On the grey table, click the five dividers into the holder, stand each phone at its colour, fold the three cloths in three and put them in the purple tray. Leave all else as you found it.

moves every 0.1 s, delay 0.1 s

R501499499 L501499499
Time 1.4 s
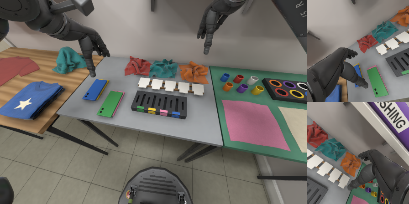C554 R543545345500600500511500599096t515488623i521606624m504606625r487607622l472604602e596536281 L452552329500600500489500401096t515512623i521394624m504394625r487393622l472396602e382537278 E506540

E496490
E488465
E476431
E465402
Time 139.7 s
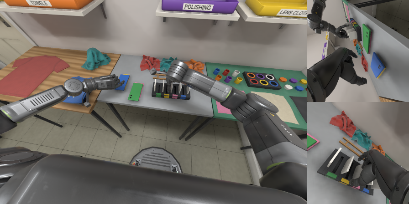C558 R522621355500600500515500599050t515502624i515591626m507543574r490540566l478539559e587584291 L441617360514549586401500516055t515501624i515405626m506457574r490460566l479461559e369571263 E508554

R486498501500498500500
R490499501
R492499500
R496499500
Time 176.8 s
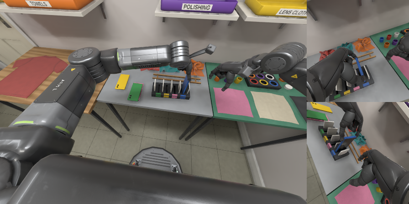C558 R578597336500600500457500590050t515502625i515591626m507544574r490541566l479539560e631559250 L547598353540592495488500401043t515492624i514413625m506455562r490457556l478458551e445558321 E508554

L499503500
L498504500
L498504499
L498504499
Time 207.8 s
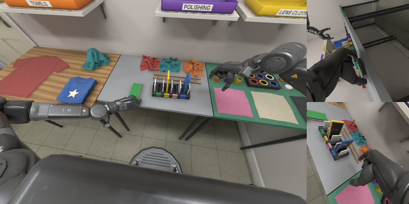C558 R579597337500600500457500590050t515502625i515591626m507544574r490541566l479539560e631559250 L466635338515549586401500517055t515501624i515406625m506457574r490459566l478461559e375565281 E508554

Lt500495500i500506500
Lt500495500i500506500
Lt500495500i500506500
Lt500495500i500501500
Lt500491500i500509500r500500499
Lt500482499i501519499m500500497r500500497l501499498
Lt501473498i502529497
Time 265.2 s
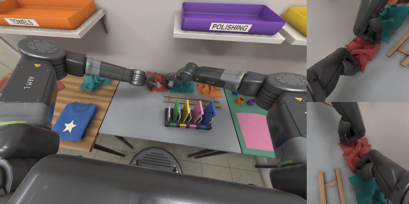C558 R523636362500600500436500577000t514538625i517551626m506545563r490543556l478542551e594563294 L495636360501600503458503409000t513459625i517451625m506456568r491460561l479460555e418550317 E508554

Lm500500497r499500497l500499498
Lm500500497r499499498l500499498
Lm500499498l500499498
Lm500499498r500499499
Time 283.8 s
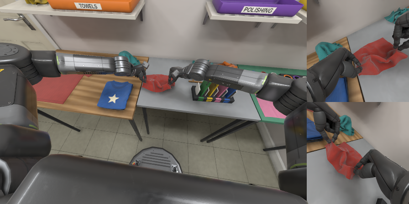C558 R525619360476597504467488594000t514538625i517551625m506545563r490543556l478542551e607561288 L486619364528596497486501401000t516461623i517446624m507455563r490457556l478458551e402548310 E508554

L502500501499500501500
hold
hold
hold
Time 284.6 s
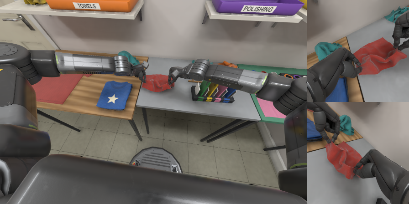C558 R524619360476597503467489594000t514538625i517551625m506545563r490543556l478542551e605561287 L485619363527596496486500401000t516461623i517446624m507455563r490457556l478458551e400547309 E508554

hold
R502494498500501500500 L500494499
R505490498500502499500 L501489501500500501500
R508485498499504499500 L501484502501500502500
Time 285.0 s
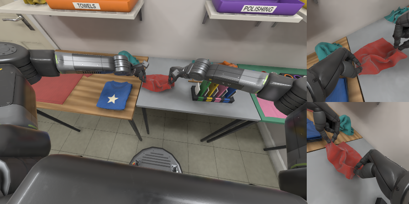C558 R526618360477597504469489594000t514538625i517551625m506545563r490543556l478542551e606560286 L485617363527596496486500401000t516461623i517446624m507455563r490457556l478458551e400546309 E508554

R509483498498505499500 L502482502501500503500
R510479498498505499500 L502478502500500503500
R511477498499505499500 L502476503500500503500
R511477497499506499500 L502475502501500503500e505485501
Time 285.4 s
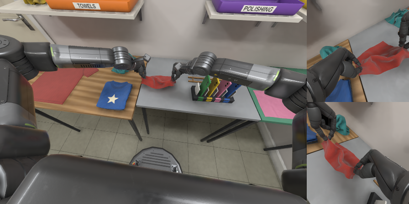C558 R529611359478597503475491596000t514538625i517551625m506545563r490543556l478542551e607557285 L486610364523597496486500401000t516461623i517446624m507455563r490457556l478458551e401543309 E508554

R511477497498506499500 L503476501e504484500
R510475498498505499500 L504476500500500501500
R509475498499504500500 L505476500500500501500
R508476498499504500500 L506476499
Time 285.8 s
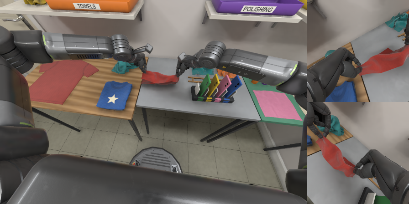C558 R534600359479598503483494598000t514538625i517551625m506545563r490543556l478542551e610550283 L487599365521598497486500401000t516461623i517446624m507455563r490457556l478458551e403536309 E508554

R508476498499504500500 L506476498
R508474498499504500500 L506476498
R508475498499504500500 L506477498
R507477498499504500500 L505477499
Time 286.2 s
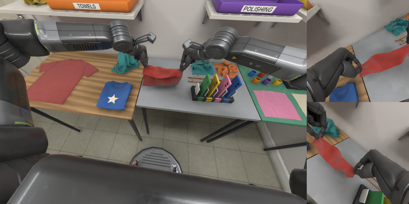C558 R537591358479598503489495599000t515538625i517551625m506545563r490543556l478542551e611546282 L489591365520598497486500401000t516461623i517446624m507455563r490457556l478458551e404533309 E508554

R506480498499503500500 L504480499e504489499
R505483498500503500500 L504484498e503491499
R504487498 L503488498e503495500
R502493499500501500500 L502493499e501498500
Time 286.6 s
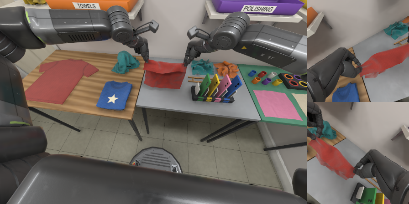C558 R540583358479598503493495600000t515538625i517551625m506545563r490543556l478542551e612542281 L491583365520598497486500401000t516461623i517446624m507455563r490457556l478458551e405528308 E508554

Le501498500
L500499499
hold
hold
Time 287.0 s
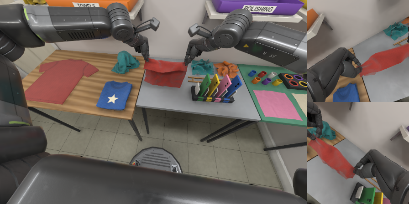C558 R540582358479598503494496600000t515538625i517551625m506545563r490543556l478542551e612542280 L492582365520598497486500401000t516461623i517446624m507455563r490457556l478458551e406527308 E508554

hold
hold
hold
hold
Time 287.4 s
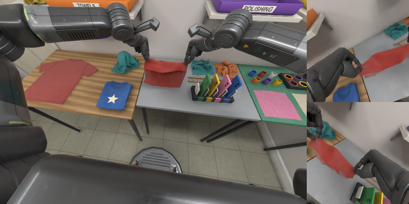C558 R540582358479598503494496600000t515538625i517551625m506545563r490543556l478542551e612542280 L492582365520598497486500401000t516461623i517446624m507455563r490457556l478458551e406527308 E508554

hold
hold
hold
hold
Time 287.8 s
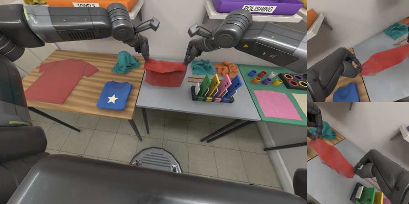C558 R540582358479598503494496600000t515538625i517551625m506545563r490543556l478542551e612542280 L492582365520598497486500401000t516461623i517446624m507455563r490457556l478458551e406527308 E508554

hold
hold
hold
hold
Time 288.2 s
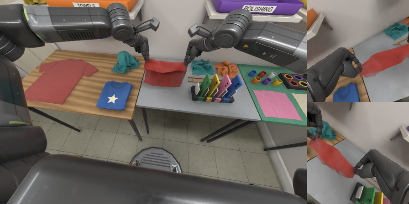C558 R540582358479598503494496600000t515538625i517551625m506545563r490543556l478542551e612542280 L492582365520598497486500401000t516461623i517446624m507455563r490457556l478458551e406527308 E508554

hold
hold
hold
hold
hold
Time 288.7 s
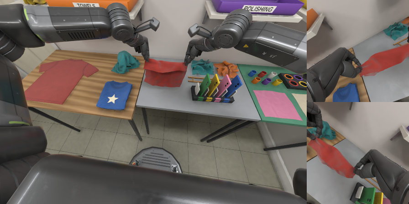C558 R540582358479598503494496600000t515538625i517551625m506545563r490543556l478542551e612542280 L492582365520598497486500401000t516461623i517446624m507455563r490457556l478458551e406527308 E508554

hold
hold
hold
hold
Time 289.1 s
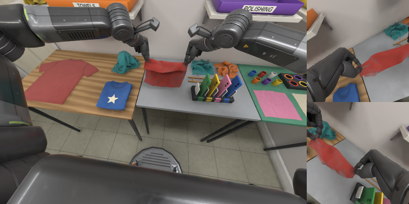C558 R540582358479598503494496600000t515538625i517551625m506545563r490543556l478542551e612542280 L492582365520598497486500401000t516461623i517446624m507455563r490457556l478458551e406527308 E508554

hold
hold
B494500500
B482501500
B467502500
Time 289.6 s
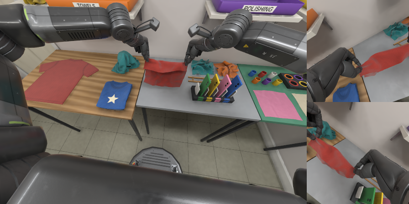C558 R540583357479598502494496600000t515538625i517551625m506545563r490543556l478542551e612542277 L491583364520598497486500401000t516461623i517446624m507455563r490457556l478458551e405527305 E508554

B454502501
B446502501
B445502500
B449502500
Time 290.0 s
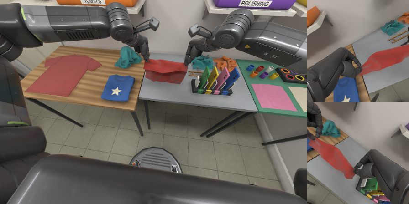C558 R540582356479598503494496600000t515538625i517551625m506545563r490543556l478542551e613541279 L491581363521598497486500401000t516461623i517446624m507455563r490457556l478458551e405527307 E508554

B459502501
B473501501
B488500500
hold
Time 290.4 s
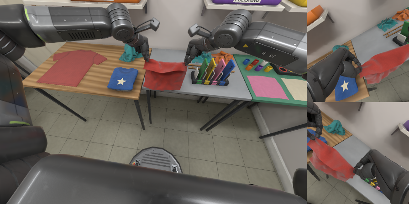C558 R540581358479598503494495600000t515538625i517551625m506545563r490543556l478542551e613542283 L492582365521598498486501401000t516461623i517446624m507455563r490457556l478458551e406528310 E508554

hold
hold
hold
hold
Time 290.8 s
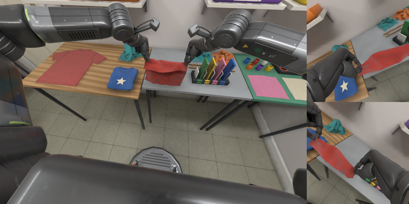C558 R540583358479598502494496600000t515538625i517551625m506545563r490543556l478542551e612542280 L492583365520598497486500401000t516461623i517446624m507455563r490457556l478458551e406527307 E508554

hold
hold
hold
hold
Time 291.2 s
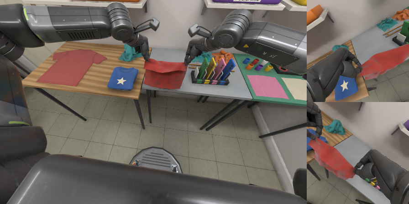C558 R540582358479598503494496600000t515538625i517551625m506545563r490543556l478542551e612542281 L492582365521598497486500401000t516461623i517446624m507455563r490457556l478458551e406527309 E508554

hold
hold
hold
hold
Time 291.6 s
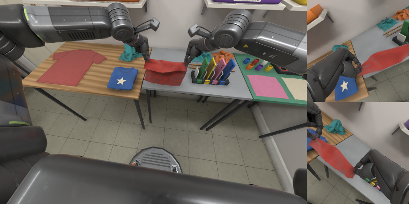C558 R540582358479598503494496600000t515538625i517551625m506545563r490543556l478542551e612542280 L492582365520598497486500401000t516461623i517446624m507455563r490457556l478458551e406527308 E508554

R500503497 L499503497
R501507493 L498507494
R501511490 L497511491
R501514488 L496513489
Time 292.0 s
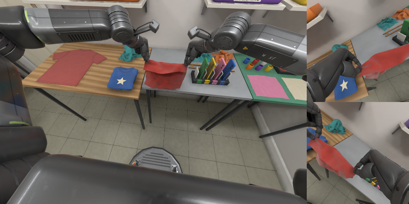C558 R540584356479598503494496600000t515538625i517551625m506545563r490543556l478542551e613542280 L491584364520598497486500401000t516461623i517446624m507455563r490457556l478458551e405528308 E508554

R500517488 L496516489
R500519490 L496519491
R500522494 L498521494500501500500
R501523498 L499522497
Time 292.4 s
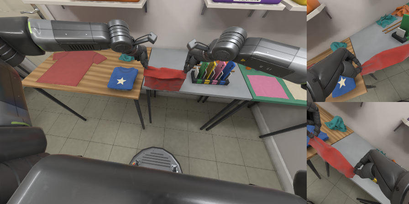C558 R540592352479598503494496600000t515538625i517551625m506545563r490543556l478542551e616547278 L489592360521598497486500401000t516461623i517446624m507455563r490457556l478458551e402533308 E508554

R501524499 L499523499e502510503
R501523500 L500523500e502508503
R500523500 L500522500
R500523500 L500522500
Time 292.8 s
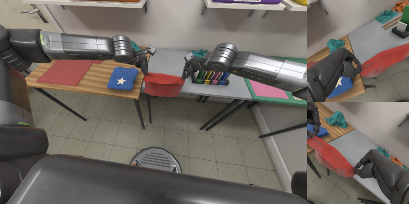C558 R541602352479598503494496600000t515538625i517551625m506545563r490543556l478542551e616551278 L489601359520598497485500401000t516461623i517446624m507455563r490457556l478458551e403536309 E508554

R500524500 L499523500
R500522501 L500523501
R500521503 L500521503
R501519507 L500519505e505509504
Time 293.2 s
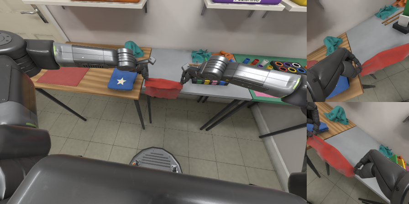C558 R541613353479598503494496600000t515538625i517551625m506545563r490543556l478542551e615557278 L489612360520598497485500401000t516461623i517446624m507455563r490457556l478458551e404542311 E508554

R502517512 L501517510e508506505
R503514516 L502514514e510508506
R503511519 L503512517e511508506
R503511520 L503511519
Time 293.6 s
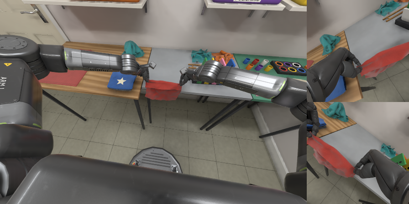C558 R542620358479598503494496600000t515538625i517551625m506545563r490543556l478542551e612560280 L490619364520598497485500401000t516461623i517446624m507455563r490457556l478458551e407545313 E508554

R502507521 L503509520
R503507521 L502507520
R503503522 L503505521
R503501522 L503502521
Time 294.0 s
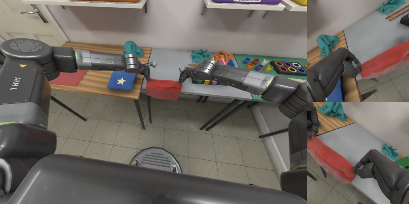C558 R543625367479598503494496600000t515538625i517551625m506545563r490543556l478542551e608562284 L491624373520598497485500401000t516461623i517446624m507455563r490457556l478458551e412549315 E508554

R504500522501501500500 L503501520
R503500519 L503501518e514501505
R502500514 L502500514
R502499511 L501499511
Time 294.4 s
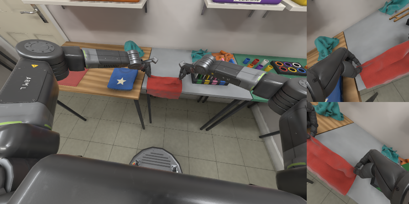C558 R544626376479598503494496600000t515538625i517551625m506545563r490543556l478542551e602563288 L493626382520598497485500401000t516461623i517446624m507455563r490457556l478458551e418550317 E508554

L500499505
R500499501
hold
hold
